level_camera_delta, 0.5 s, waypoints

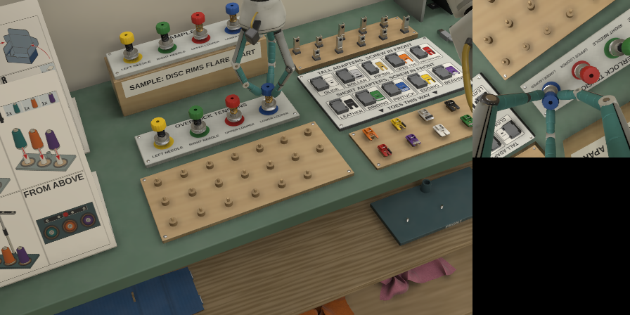R 0 676 876, 0 100 0, -72 0 70, 24, tips 0 -19 199, 15 9 199, -17 8 199. Base. Camera 732, -6 70 71, 100 9 0

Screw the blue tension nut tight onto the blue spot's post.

R500500500500360500508t500497500i505502500m498502500 B500500500
